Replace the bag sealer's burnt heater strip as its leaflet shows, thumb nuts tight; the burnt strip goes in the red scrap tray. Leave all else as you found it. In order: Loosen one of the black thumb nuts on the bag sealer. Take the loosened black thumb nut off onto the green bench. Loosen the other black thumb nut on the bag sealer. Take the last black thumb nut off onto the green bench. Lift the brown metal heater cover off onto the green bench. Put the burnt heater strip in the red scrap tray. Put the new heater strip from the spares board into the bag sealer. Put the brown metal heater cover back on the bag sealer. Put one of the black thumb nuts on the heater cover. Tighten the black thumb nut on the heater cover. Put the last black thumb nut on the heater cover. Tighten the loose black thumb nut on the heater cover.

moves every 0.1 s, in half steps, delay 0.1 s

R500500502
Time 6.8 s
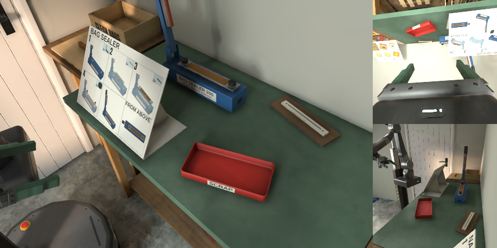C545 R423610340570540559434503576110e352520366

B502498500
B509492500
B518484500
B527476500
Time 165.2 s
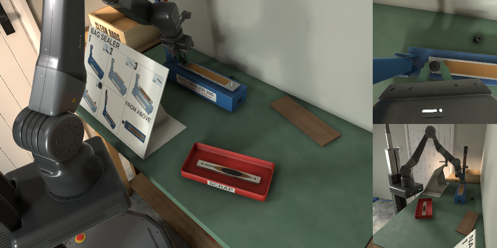C545 R486662498519594529584500446026e435538434

R500500498500432500500
R498498500500422502500
R496496499500416502500
R497496497500410500500
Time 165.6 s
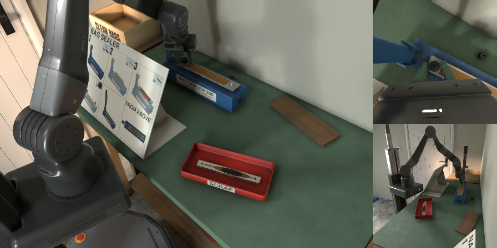C545 R486662499504594533599500487036e440539432

R497498497500400500500
R497498497500388500500
R497498497502382500500
R497498495502384500500
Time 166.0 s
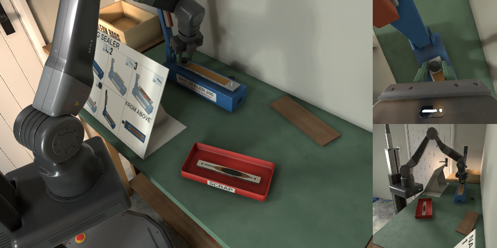C545 R485662499481594527582500558036e447544434

R499498494500416500500
R499498496500458500484
R498498498500486500500
hold
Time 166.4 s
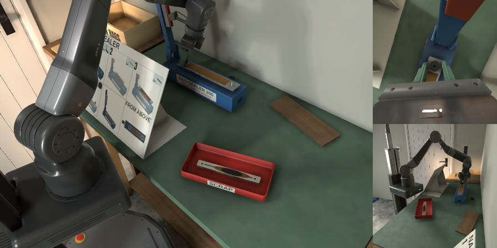C545 R485662498468594511533500594036e451550439

R500500498500536500500
R500500500500584500500
R502500500500612500500
R502500500500618500493
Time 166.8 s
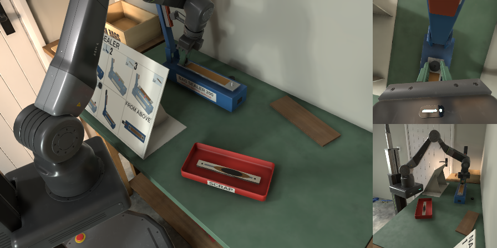C545 R485662498472594519558500581027e450547437

R502500500500612500500
R502500498500600500500
R502500498500592500500
R502500498500586500500
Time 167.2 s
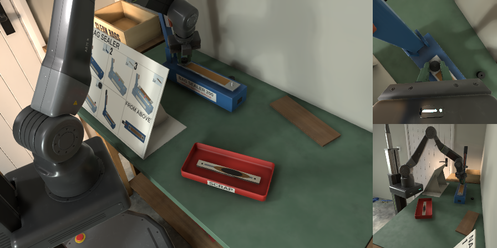C545 R485662499496594534599500512027e442540432

R502500498500580500500
R500498498500570500500
R500498498500544500500
R500498498500518500510
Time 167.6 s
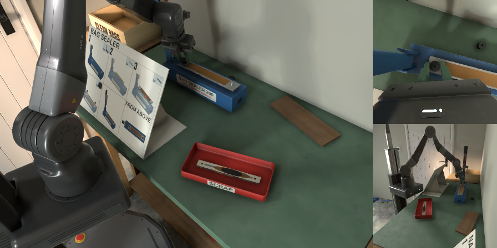C545 R486662499516594530589500454027e436539433

R500498498500506500500
R500498498500496500500
R500498498500466500500
R500500498500438500500
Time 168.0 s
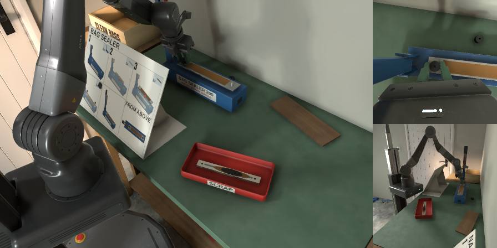C545 R486662499518594529585500448035e435539434

R498500498500424500500
R497498497500416500500
R497496497500412500500
R497496497500404500500
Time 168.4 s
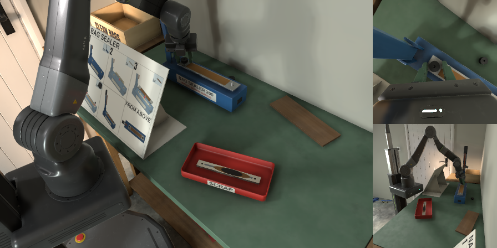C545 R486662499501594534600500498037e441539432

R497498497500392500500
R497500497500384502500
R497500495500380502500
R499498496502402500500
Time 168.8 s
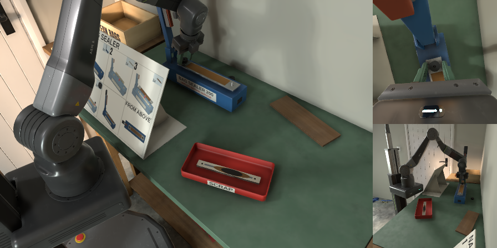C545 R485662499476594524572500569037e448545435

R499498496502446500500
R499498496500480500484
R499498496
R498498498500522500500
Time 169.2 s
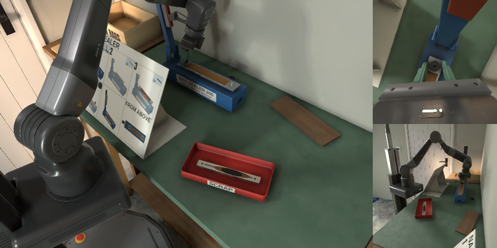C545 R485662498467594511532500595037e451550439

R500498500500568500500
R500498500500604498500
R502498500500618498500
R502498500500614500500
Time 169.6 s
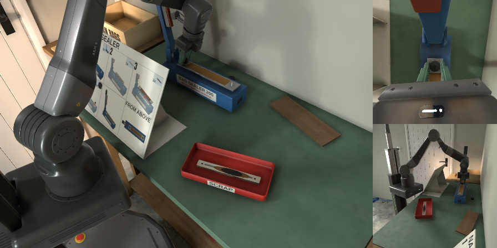C545 R485662498476594523570500572027e449546436

R502498498500604500493
R502498498500596500504
R502498498500588500500
R502498498500580500500
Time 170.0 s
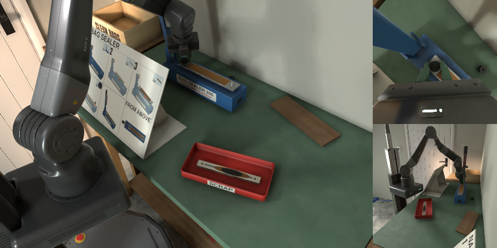C545 R485662499500594534600500500026e441540432

R500498498502574500500
R500498498502554500500
R500498498500526500510
R500498498500508500500
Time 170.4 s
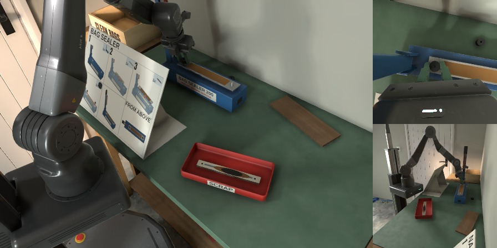C545 R486662499517594529586500450027e436539434

hold
R498498498500476500500
R498498498500444500500
R498498498500426502500
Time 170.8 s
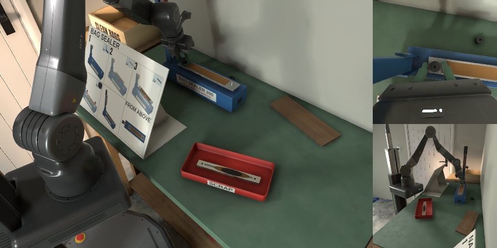C545 R486662499517594530588499453037e436539434

R497498497500420502500
R497498497502414500500
R497498497502406500500
R497498497500394500500
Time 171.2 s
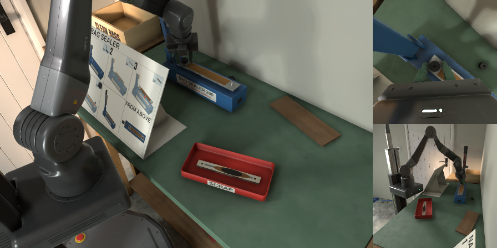C545 R485662499497594534600500509037e442540432

R497498497500386500500
R497498495500382500500
R499498496500392500500
R499498496500432500500
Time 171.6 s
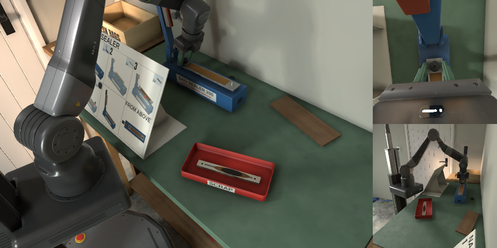C545 R485662498473594520560500580037e449547436

R498498498500472500484
hold
R499498496500498500500
hold
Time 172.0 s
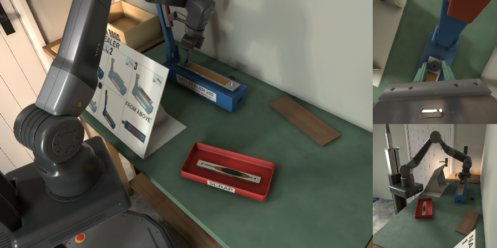C545 R485662498468594511532500595037e451550440

hold
hold
R500498498502500500493
R500498498502500500504
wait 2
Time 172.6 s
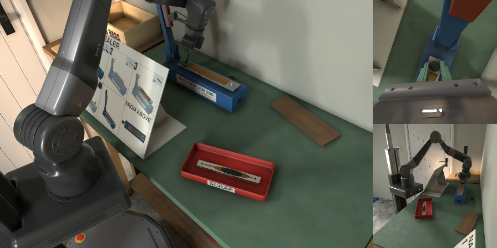C545 R485662498467594511532500595026e451550440

R500500500500550500500
R500500500500600500500
R502500500500618498500
R502498500500616500500
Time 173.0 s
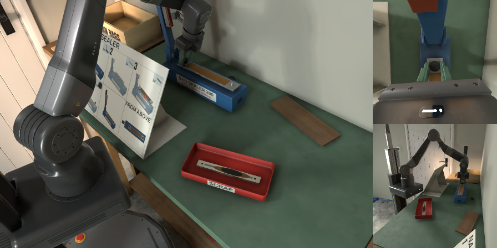C545 R485662498476594524572500570026e449546436

R502498498500608500500
R502498498500598500500
R502498498500590500500
R502498498500582500500
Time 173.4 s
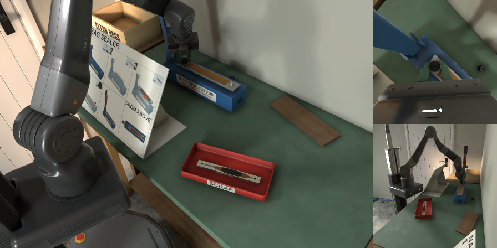C545 R485662499501594534600500498026e442540432

R502498498500578500500
R500498498502564500500
R500498498502536500500
R500498498500514500510
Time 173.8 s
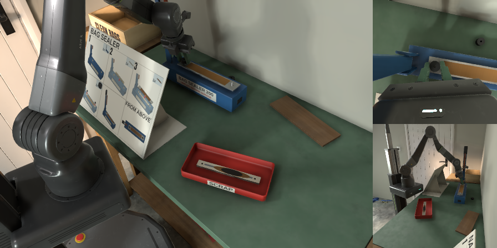C545 R486662499517594529586500449026e436539434

hold
R500498498500488500500
R500498498500458500500
R498500498500432500500
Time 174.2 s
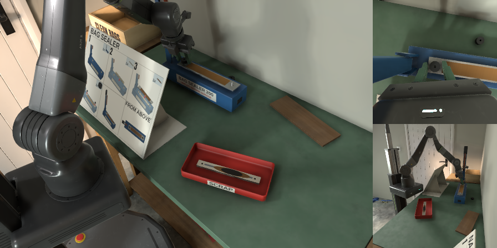C545 R486662499516594530589500453036e436539434

R497498497502422500500
R497498497500416502500
R498498498500410500500
R496498499500400500500
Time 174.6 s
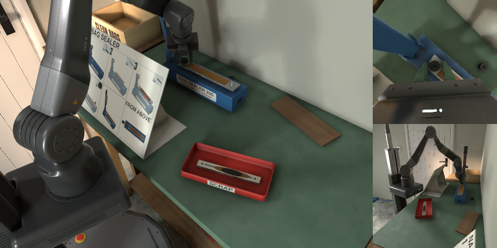C545 R486662499496594533599500511036e441540432

R497498497500388500500
R497498495500382500500
R497498495500382502500
R497498495500414502500
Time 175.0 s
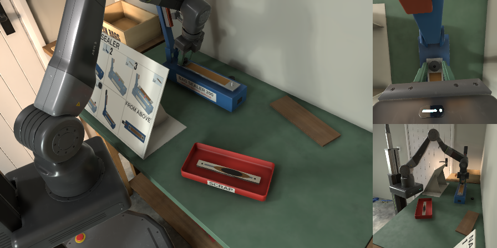C545 R485662498473594519558500581036e449546436

R499498496502460500485
R499498496502488500500
hold
R500500500500534500500
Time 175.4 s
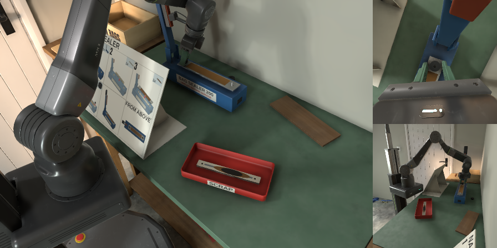C545 R485662498467594511532500595036e451550439

R500498500500584498500
R500496498500612498500
R500496498500618500500
R502498500500610500500
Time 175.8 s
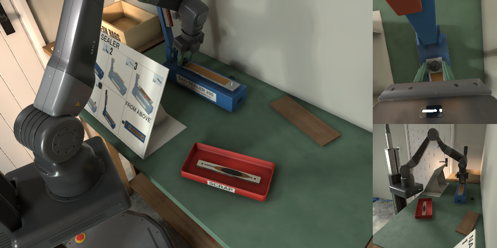C545 R485662498480594528582500558028e448545435

R502500500500600500500
R502500498500594500500
R502500498500586500493
R502500498500578500500
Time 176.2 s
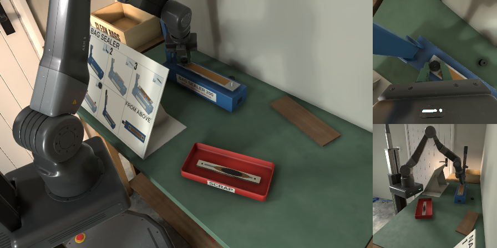C545 R485662499505594533599500487027e440539432

R502500498500568500500
R500498498502544500500
R500498498502520500510
hold
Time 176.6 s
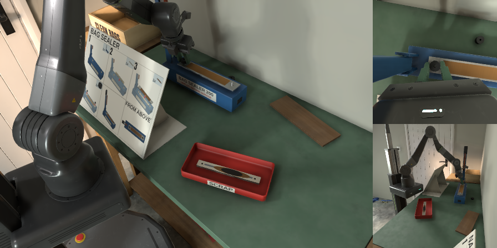C545 R486662498518594529585500448027e436539434

R500500498500496500500
R500500498500466500500
R500498500500438500500
R498498500500424500500
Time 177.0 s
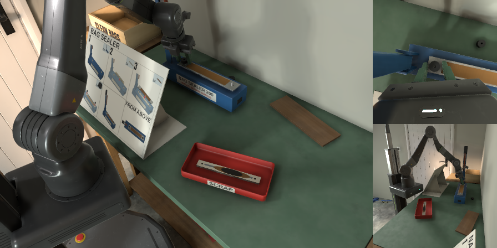C545 R486663498513594531592500462037e436539433

R497498497500418502500
R497498497500412502500
R497496497502404500500
R497498497502392500500
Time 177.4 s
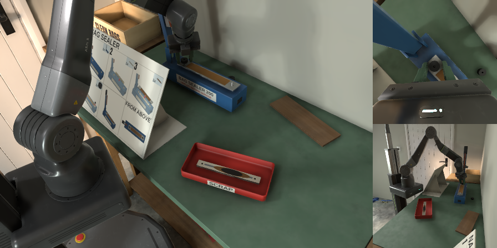C545 R485663499492594533597500523037e443540432

R497498497500384500500
R497500497500380500500
R497498495500402500500
R499498496500446500500
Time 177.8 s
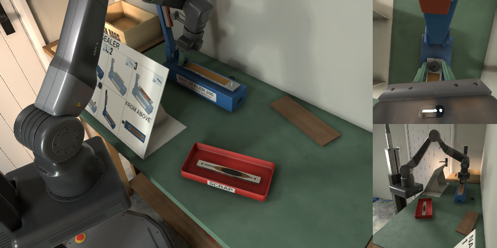C545 R485663499470594516547500589037e450548437

R499498496500480500480
hold
R500498498500522500500
R500498500500568500500
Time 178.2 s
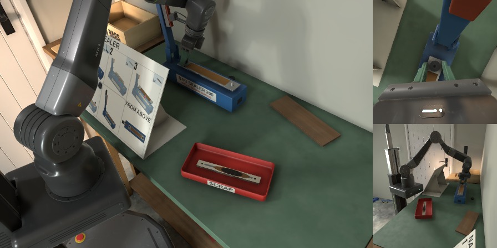C545 R485663498468594511534501594036e451550440

R500498500502604498500
R502498500500618498500
R502498500500614500500
R502498498500604500500
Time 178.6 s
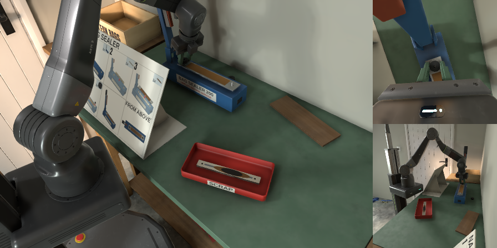C545 R485663499485594530589500545026e447544434

R502498498500596500500
R502498498500588500500
R502498498500582500500
R502498498500576500500
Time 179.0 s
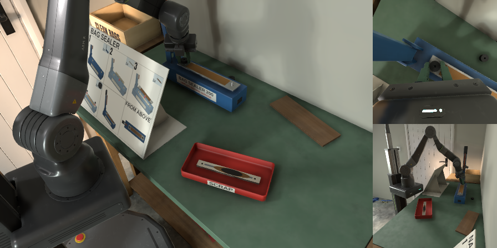C545 R486663499508594533597500477026e439539433

R500498498502554498500
R500498498502528500510
R500498498500512500500
R500498498500504500500
